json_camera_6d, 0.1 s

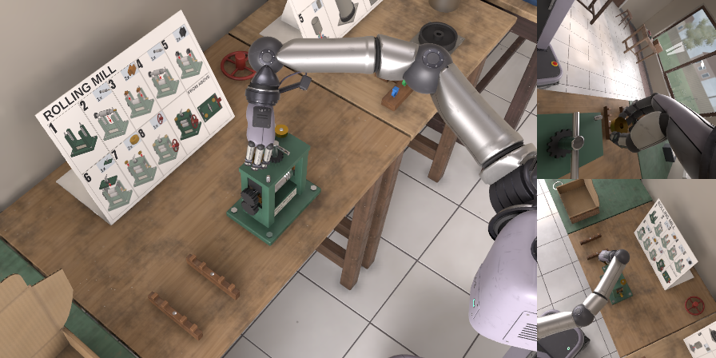R -17 -42 1274, -16 60 78, 2 79 -61, 23, tips 13 21 104, 18 57 105, 3 57 105, -10 51 102. Base. Camera 1241, 0 -59 -81
{"arm": {"position": [-0.017, -0.042, 1.274], "rotation": [0.986, 0.086, 0.140, 0.017, 0.794, -0.608], "gripper": 0.023, "thumb": [0.013, 0.021, 0.104], "index": [0.018, 0.057, 0.105], "middle": [0.003, 0.057, 0.105], "ring": [-0.010, 0.051, 0.102]}, "base": [0.000, 0.000, 0.000]}

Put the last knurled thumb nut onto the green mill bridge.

{"arm": {"position": [-0.002, -0.022, 1.284], "rotation": [0.962, -0.213, 0.171, 0.274, 0.770, -0.576], "gripper": 0.008, "thumb": [0.015, 0.037, 0.099], "index": [0.017, 0.047, 0.103], "middle": [0.004, 0.051, 0.104], "ring": [-0.010, 0.051, 0.102]}, "base": [0.000, 0.000, 0.000]}
